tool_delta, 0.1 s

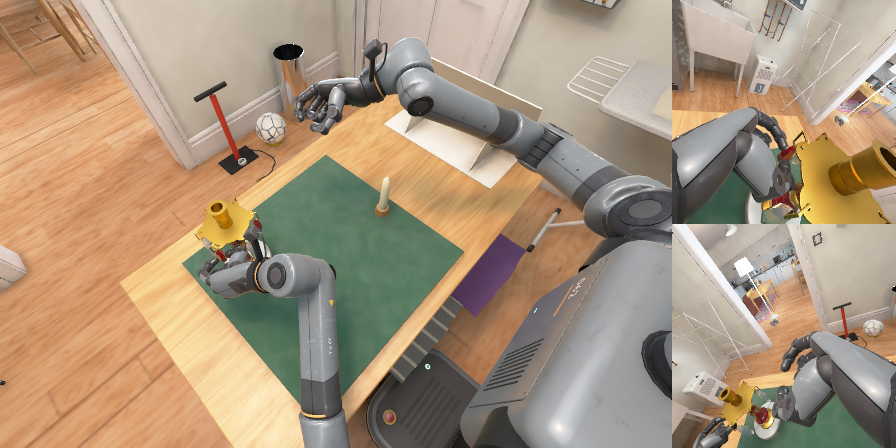R -73 426 501, -63 50 -59, -61 16 78, 10, tips 17 27 108, 26 65 109, 6 43 75, -13 40 66. L -263 604 303, -43 49 76, 77 -23 59, 5, tips 17 -30 108, 25 -59 109, 6 -44 68, -13 -41 60. Camera 762, -3 84 54, 100 3 0

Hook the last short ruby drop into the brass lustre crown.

R500500500500500500501t500500500i500500500m500500500r500500500 L499502503500500500495t501496499i500502499m500500500r500500500
